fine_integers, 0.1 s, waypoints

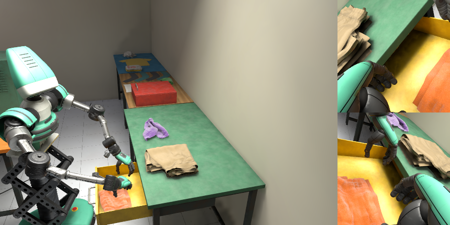R 560 -250 826, -11 20 -97, 40 91 14, 52, tips 15 13 124, 21 80 125, 4 80 125, -13 81 122, -28 83 109. L 541 -54 790, -10 -5 -99, -99 6 9, 52, tips 15 -14 124, 21 -80 126, 4 -81 126, -13 -81 122, -28 -83 110. Base. Camera 875 -1353 1841, -4 90 -43, 100 5 1
55974,-25002,82628,-5903,-29200,-2562,5186,1535,1338,12428,2066,8030,12540,385,8019,12534,-1260,8056,12169,-2764,8289,10896,54108,-5446,78968,20807,-22069,-414,5217,1495,-1353,12431,2088,-8029,12555,401,-8112,12579,-1283,-8067,12171,-2788,-8342,10959,0,0,0

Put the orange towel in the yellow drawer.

55906,-24962,82614,-6049,-29211,-2529,5218,1544,1316,12427,2063,8048,12541,388,8078,12528,-1258,8131,12171,-2767,8245,10889,54375,-7864,71398,20826,-22076,-342,5254,1482,-1368,12432,2092,-8045,12554,400,-8096,12577,-1286,-8099,12169,-2797,-8331,10957,-20,-70,-1
